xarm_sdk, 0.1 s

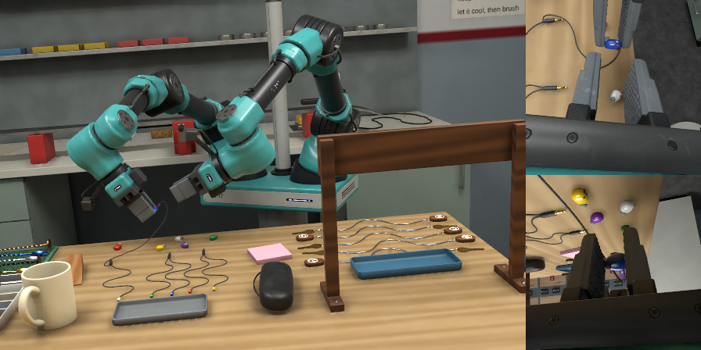R 778 -7 82, -25 50 -83, -90 -44 0, 21. L 750 69 127, 30 -85 -44, -94 -33 0, 24. Camera 1865 781 466, -89 -40 -23, -40 92 -7
right.set_servo_cartesian([777.9, -7.2, 82.4, 179.9, 33.6, -63.7])
right.set_gripper_position(187)
left.set_servo_cartesian([750.3, 69.0, 127.2, 180.0, -63.7, -70.5])
left.set_gripper_position(221)

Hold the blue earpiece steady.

right.set_servo_cartesian([776.7, 1.8, 82.0, 180.2, 37.3, -69.6])
right.set_gripper_position(0)
left.set_servo_cartesian([754.9, 59.2, 115.2, 180.5, -63.9, -70.1])
